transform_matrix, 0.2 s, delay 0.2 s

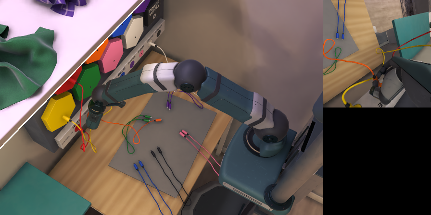R 698 177 303, 47 -48 -74, -4 83 -56, 2, tips 18 34 107, 18 57 109, 6 45 63. Base. Camera 95 681 1493, 27 -48 -83, -86 -51 1
matrix: -0.883 -0.044 0.468 0.698 -0.294 0.827 -0.479 0.177 -0.366 -0.560 -0.743 0.303; gripper: 0.002; thumb: 0.018 0.034 0.107; index: 0.018 0.057 0.109; middle: 0.006 0.045 0.063
base: 0.000 0.000 0.000

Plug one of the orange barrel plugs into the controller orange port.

matrix: -0.883 -0.048 0.467 0.699 -0.298 0.827 -0.477 0.177 -0.363 -0.560 -0.745 0.305; gripper: 0.000; thumb: 0.020 0.056 0.094; index: 0.022 0.038 0.096
